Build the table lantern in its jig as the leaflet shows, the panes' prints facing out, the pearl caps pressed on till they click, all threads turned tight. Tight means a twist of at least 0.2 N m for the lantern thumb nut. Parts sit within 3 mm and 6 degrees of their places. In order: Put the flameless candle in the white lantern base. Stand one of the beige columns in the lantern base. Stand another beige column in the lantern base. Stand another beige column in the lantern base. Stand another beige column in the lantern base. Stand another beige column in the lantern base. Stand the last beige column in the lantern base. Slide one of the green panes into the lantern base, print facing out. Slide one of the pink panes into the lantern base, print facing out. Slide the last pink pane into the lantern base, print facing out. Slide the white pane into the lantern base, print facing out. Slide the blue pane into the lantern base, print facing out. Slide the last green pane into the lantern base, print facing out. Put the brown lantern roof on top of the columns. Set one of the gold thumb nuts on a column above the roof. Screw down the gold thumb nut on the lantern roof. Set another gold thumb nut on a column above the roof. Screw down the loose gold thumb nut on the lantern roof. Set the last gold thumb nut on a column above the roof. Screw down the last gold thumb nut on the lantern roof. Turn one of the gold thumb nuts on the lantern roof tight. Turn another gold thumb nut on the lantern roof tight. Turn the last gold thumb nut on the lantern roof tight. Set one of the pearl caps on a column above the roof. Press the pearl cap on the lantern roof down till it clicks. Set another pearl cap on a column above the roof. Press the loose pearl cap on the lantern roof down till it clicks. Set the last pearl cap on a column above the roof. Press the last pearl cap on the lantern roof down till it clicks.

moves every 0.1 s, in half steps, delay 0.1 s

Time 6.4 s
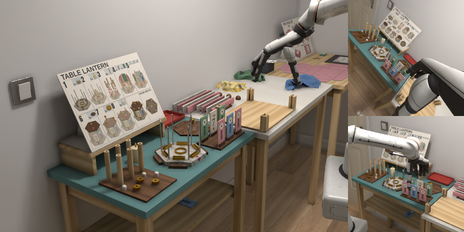C521 R598611645500600499406501535136t521485675i530648677m506649678r482650673l460647646e651528539

hold
B503502497
B512507489
B525514478
B536521468
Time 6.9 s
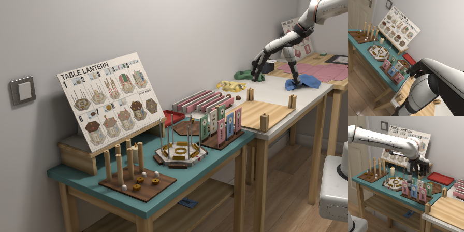C521 R598611646500600499407500537136t521484675i530648677m506649678r482650673l460647646e648528539

B544526461
B550528456
R498500500 B552529453
B551528454
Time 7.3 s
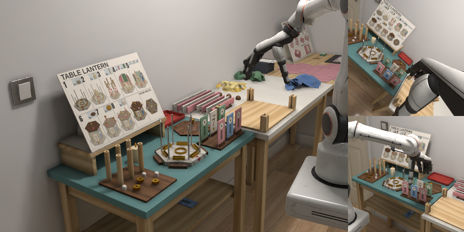C521 R588611650500600499413500549136t521484675i530648677m506649678r482650673l460647646e628528538

B547527457
B540523464
B530517473
B519511482
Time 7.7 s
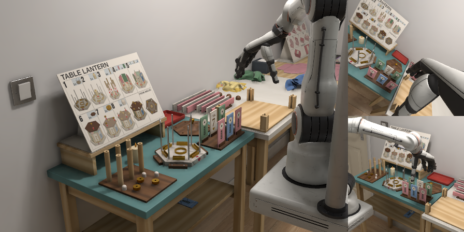C521 R580612656500600499420501559136t521484675i530648677m506649678r482650673l460647646e601528540

hold
hold
hold
hold
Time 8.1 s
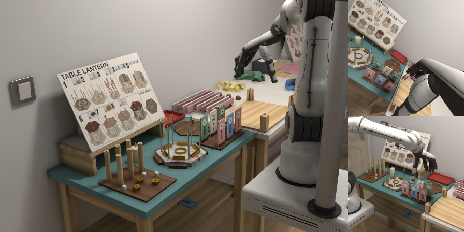C521 R580611657500600499420501561136t521484675i530648677m506649678r482650673l460647646e599528540

hold
hold
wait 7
Rr500498500
Ri502500500m501500500r500472500l501489505
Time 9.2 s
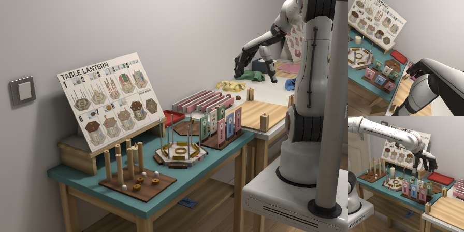C521 R580611657500600499420501560136t521485675i530648677m506649678r482649673l460647646e599528540

Ri503500500m502500500r501427480l505450508
Ri503500500m503500500r503414438l510415480
Rr503444427l509425439
Rr502482451l507464438
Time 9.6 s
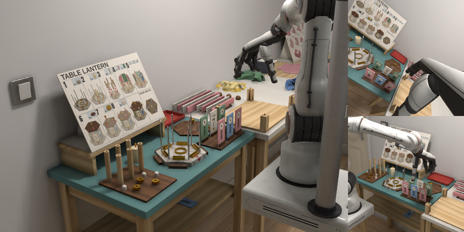C521 R580611657500600499420501561136t521484675i533648677m509649678r485557615l470559625e599528540

Rr501499485l501496461
Rr501500497l500501491
R498496498t500502501i500494501m500497500r500501494l500501495
R486478493500504500500t500508501i500489501m500492500
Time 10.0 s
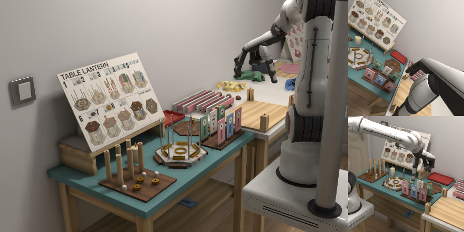C521 R580611657500600499420501561136t521484675i533646678m509649678r486557597l470555587e599528540

R471462488500512500500t500513501i500486500m500488500
R442476474500522500500t500513501i501489500m500488500
R416500464500530500500i501489500m500488500
R412510462502532500500i500487500m500488500
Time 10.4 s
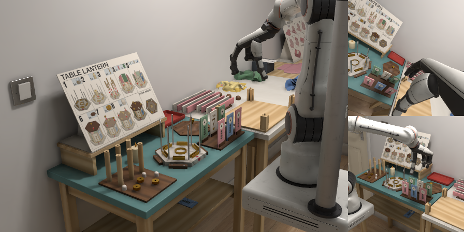C521 R568607652500600498431501572111t521499678i534630678m509633678r486557594l470555585e600529530

R420510465502530500500i500488500m500488500
R426510467502528500500t500502498i500488500m500488500
R426512469500526500500t500508499i500488500m500488500
R428510469500524502500t500511500i500495500m500488500
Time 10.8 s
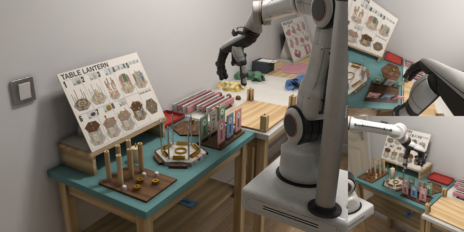C521 R551610645502600499449502586090t522504677i534613678m509618678r486557594l470555585e606530524

R430510469502526502500t500512500i500495500m500495500
R430510471502526502500t500512500m500495500
R428510471500526502500t500511500
R424512469500528502500t500501500i500498500m500498500
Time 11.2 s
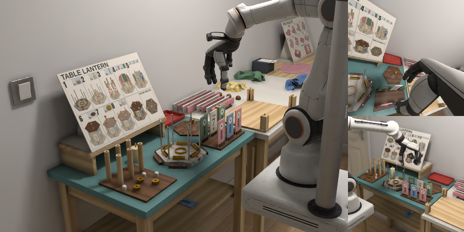C521 R536612638501600499467501594069t522519677i534608678m509609678r486557594l470555585e611530527

R418512466500530502500t500511499i499493499m500493498r500501498l501501498
R412512464500532502500t500504500i499500500m500499500r500501500l501500500
R408514462498534500500t500504500i500502500r500500501
R402516459498536500500
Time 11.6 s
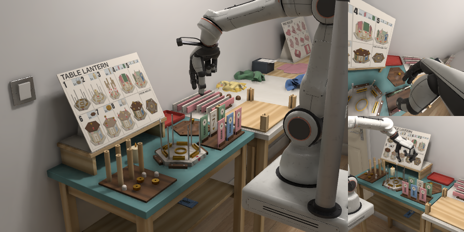C521 R516615631501600500491500600061t522525676i533607678m509607678r486557594l470555585e605528538

R401518459500536500500
R402516461498536500500
R404516462498536500500
R404518460498536502500
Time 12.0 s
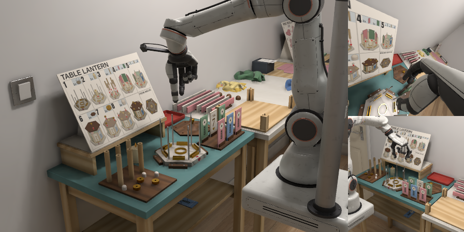C521 R495618622501600501520499598062t522524677i534608678m509608678r486557594l470555585e585529549

R404518460498534502500
R404516462496534500500
R404516462496536500500
R412528464498534502500
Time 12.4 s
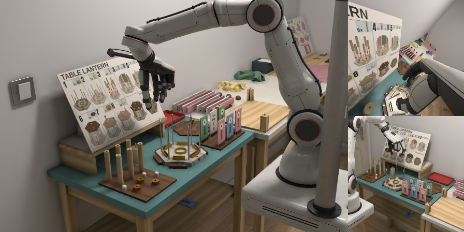C521 R473621613502600501546498589062t522524677i534608678m509608678r486557594l470555585e559538553

R426546469498528502500
R447564478496520502500
R471578488496510502500
R490586497498504502500
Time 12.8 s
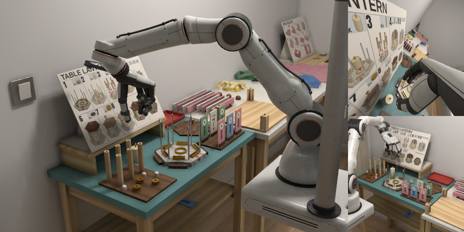C521 R460635607502600501560498580062t522524677i534608678m509608678r486557594l470555585e542550555

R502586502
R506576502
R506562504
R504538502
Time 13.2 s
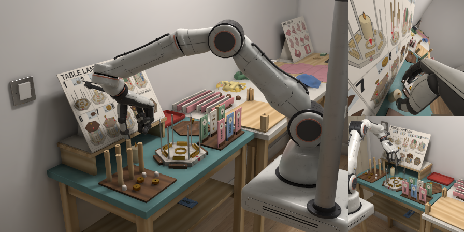C521 R460652607502600500560499580062t522524677i534608678m509608678r486557594l470555585e538554556

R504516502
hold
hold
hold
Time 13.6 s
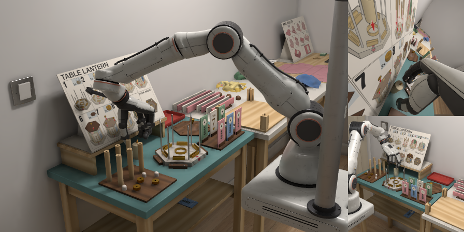C521 R460654608501600500560499580062t522524677i534608678m509608678r486557594l470555585e538554556

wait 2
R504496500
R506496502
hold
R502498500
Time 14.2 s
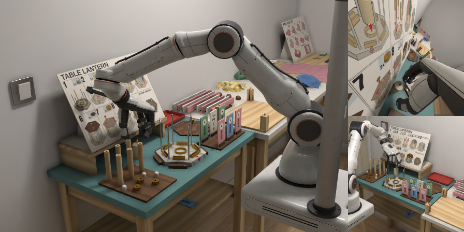C521 R460654608501600500560499580062t522524677i534608678m509608678r486557594l470555585e538554556

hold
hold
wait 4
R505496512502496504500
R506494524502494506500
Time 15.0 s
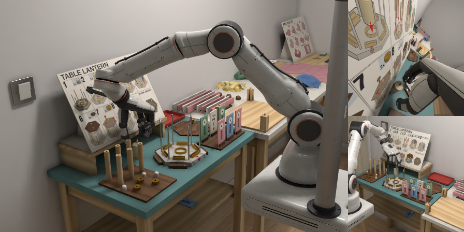C521 R460654608501600500560499580062t522524677i534608678m509608678r486557594l470555585e539553556

R506492526502494506500
R505494520504494504500
R503496510502496502500
hold
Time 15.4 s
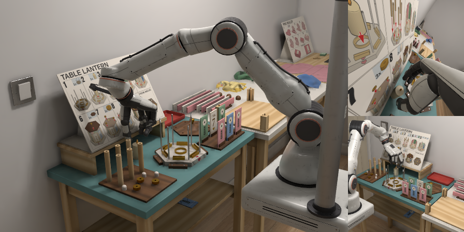C521 R460653613497600502556500583062t522524677i534608678m509608678r486557594l470555585e541551557

hold
hold
hold
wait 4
R502514502500498502500t500505500i500495500m500495500
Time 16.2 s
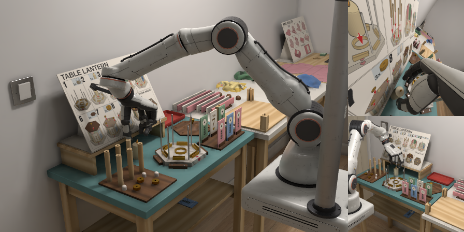C521 R460653613497600502556500583062t522524677i534608678m509608678r486557594l470555585e542551557

R502530502500496500500
R502538500500496500500i500495500m500495500
R502536498t500504500i500495500m500495500
R504534500502496500500m500495500
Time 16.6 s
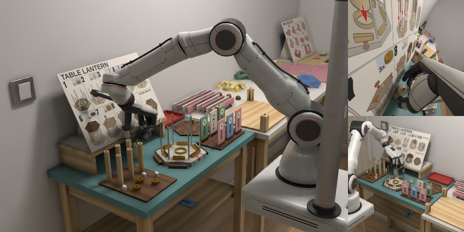C521 R460661613497600501554500584051t522530677i534602678m509602678r486557594l470555585e540553558

R502526502t500504500i500495500m500495500
R502514500t499504500i500495500m500495500
R502504500500502502500t499504500i500495500m500495500
Rt500504500i500495500m500495500
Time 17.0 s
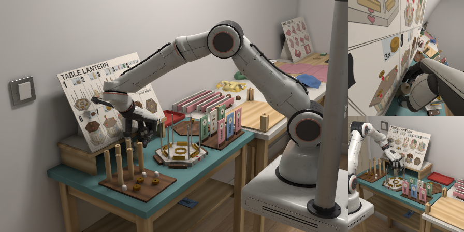C521 R460665613497600502553500585040t521534677i533595678m509595678r486557594l470555585e539554558

R504498500500502500500t500505500i500495500m500495500
R502498500500504500500t500505500i500495500m500495500
R502498500t500499500i500495500m501500500
R502498500498502500500t500503499i500499500m500498499r500500499
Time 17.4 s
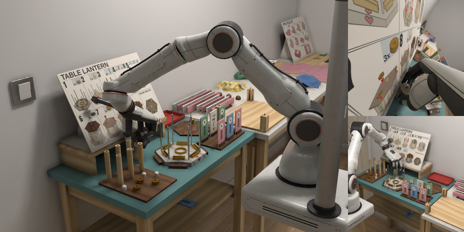C521 R460665613497600502555500584034t521536677i534591678m509592679r486557594l470555585e538554558

R502498500498502500500t501508498i500499499m500497498r500500497l500501497
R502498500500502500500t501510498r500500496l501500496
Ri499498499r500500496l501500496
Ri499497499m500496499r500500496l501501496
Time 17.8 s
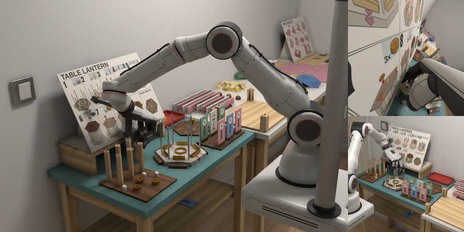C521 R460665613497600502556500583033t521538676i534591678m509592678r486557590l470556581e538555558

Ri499496499m500495499r500500496l501501496
Rl502499500
Rr500500498l502499500
hold
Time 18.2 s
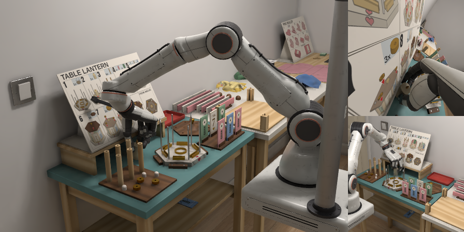C521 R460665613497600502556500583033t521537676i533591678m509592678r486557587l471556579e538555558

Rl502499501
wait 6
R504468500
R504434500
R502408500
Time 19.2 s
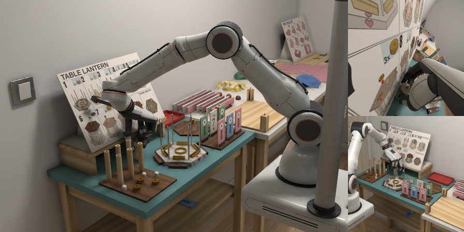C521 R460663613497600502556500583033t521537676i533591678m509592678r487556587l472555579e539554558

R502398500
R502392500
R506392500
R516396501500504500500
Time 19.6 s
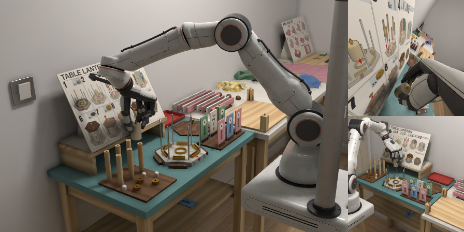C521 R460638613497600502556500583033t521537676i533591678m509592678r487556587l472555579e546547556

R530402502500508500500
R560426502500516498500
R590454502500524498500
R606482503498528498500
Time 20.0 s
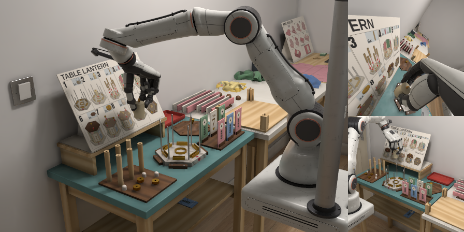C521 R469620613497600503563500578033t521537676i533591678m509592678r487556587l472555579e556540555

R610500501498530498500
R612512502500532498500
R606522501500530496500
R580548501498522496500
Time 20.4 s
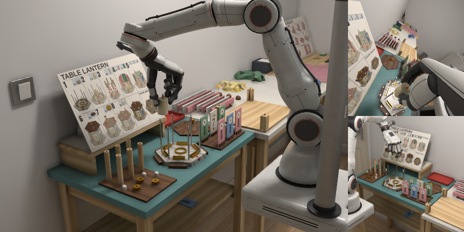C521 R493620614496600503579501562033t521537676i533591678m509592678r487556587l472555579e569534553

R548574501498514496500
R524588502
R508588501
R504586498
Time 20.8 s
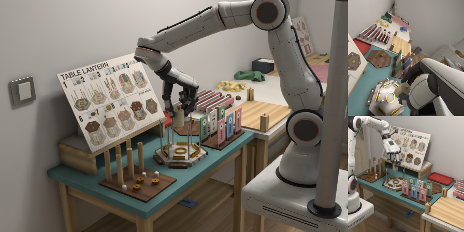C521 R502636614498600503584500555033t521537676i533591678m509592678r487556587l472555579e567535555

R502584498
R502572498
R504554500
R504526500
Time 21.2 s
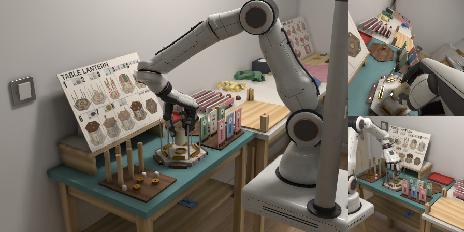C521 R502654614499600503584499555033t521537676i533591678m509592678r487556587l472555579e561538557

hold
hold
hold
R502498500
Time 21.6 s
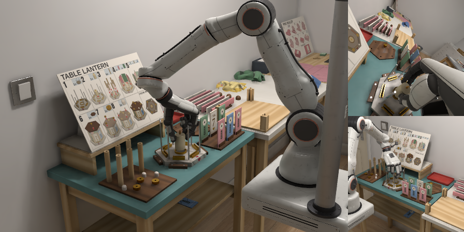C521 R502656614498600503584500555033t521537676i533591678m509592678r487556587l472555579e561538557

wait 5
R502500500
R500504500500500496500
R498506498500500494500
R500506498
R502504500
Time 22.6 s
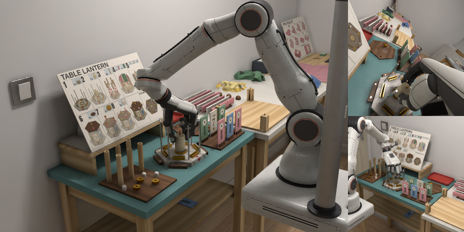C521 R502657613501600503584497555033t521537676i533591678m509592678r487556587l472555579e558540558

R504502500
R502504500
R502506500
R502498500
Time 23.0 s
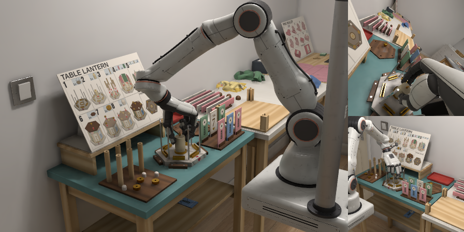C521 R502658614501600503584497555033t521538676i533591678m509592678r487556587l472555579e558540558

hold
hold
hold
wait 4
R500498500
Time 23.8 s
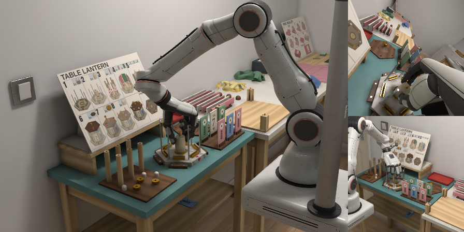C521 R502658614501600503584497555033t521537676i533591678m509592678r487556587l472555579e558540558

R500500500
hold
R502500498
R504500498
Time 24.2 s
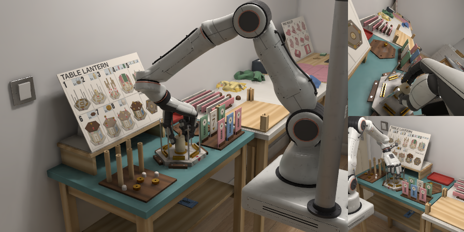C521 R502658614501600503584497555033t521537676i533591678m509592678r487556587l472555579e558540558

hold
R504500500
hold
R502500502
hold
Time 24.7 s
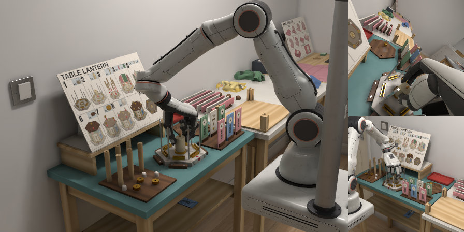C521 R502659614501600503584497555033t521537676i533591678m509592678r487556587l472555579e558540558

hold
hold
R502500498
hold
hold
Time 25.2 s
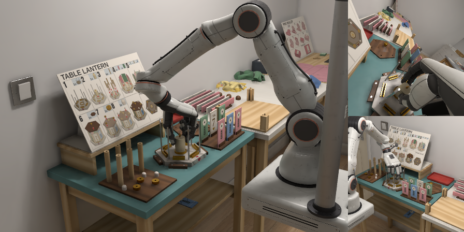C521 R502659614501600503584497555033t521537676i533591678m509592678r487556587l472555579e558540558

hold
R500498500
hold
R500500500
R500500498
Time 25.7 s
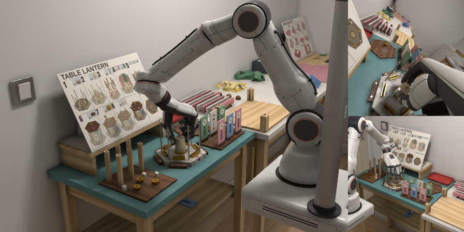C521 R502659614501600503584497555033t521537676i533591678m509592678r487556587l472555579e558540558

hold
R502500496
hold
R504500498
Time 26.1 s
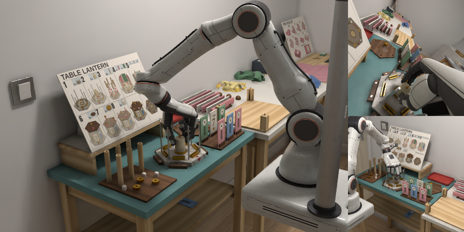C521 R502659613501600503584497555033t522538676i533591678m509592678r487556587l472555579e557540558

R504498500
R506498500
R506498502
R504500504
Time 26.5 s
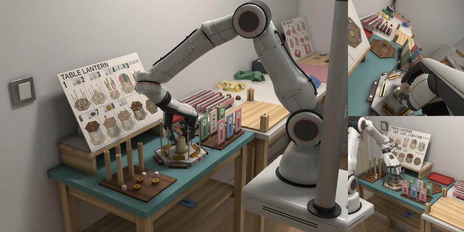C521 R502659613501600503584497555033t522537676i533591678m509592678r487556587l472555579e558540558

hold
R500500502
R498500502
R498500502
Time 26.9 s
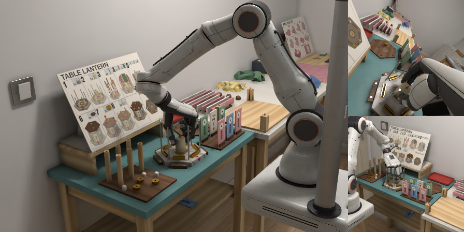C521 R502660614501600503584498555033t521537676i533591678m509592678r487556587l472555579e558540558

R498500500
R498500498
R498500496
R498500496
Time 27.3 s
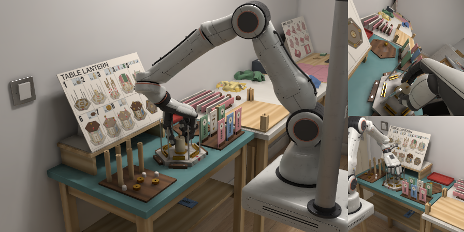C521 R501659614501600503584497555033t521538676i533591678m509592678r487556587l472555579e557540559

R500500496
R502500494
R504498494
R504500496
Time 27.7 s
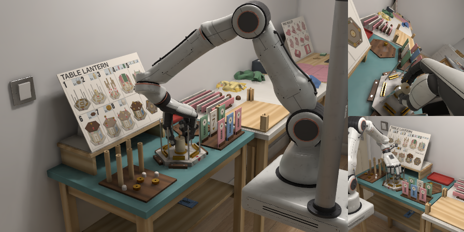C521 R502659613501600503584497555033t522538676i533591678m509592678r487556587l472555579e557540558

R504500500
R502500502
R502500502
R502498502
